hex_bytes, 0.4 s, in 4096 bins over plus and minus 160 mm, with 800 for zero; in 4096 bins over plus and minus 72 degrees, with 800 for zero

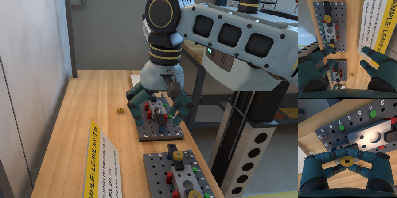R 56 430 801, 0 100 0, -19 0 -98, 0, tips 19 -8 107, 19 7 108, -19 8 108, -19 -8 108. L 41 265 381, 0 100 0, -99 0 -17, 64, tips 19 40 124, 19 -39 124, -19 -40 124, -19 40 124. Base. Camera 516, 4 50 87, 100 -9 0

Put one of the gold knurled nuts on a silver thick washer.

803801824800800800FEF8008008008008008008008008008008008008008008008008008006E0800800800800800800800800800800800800800800800
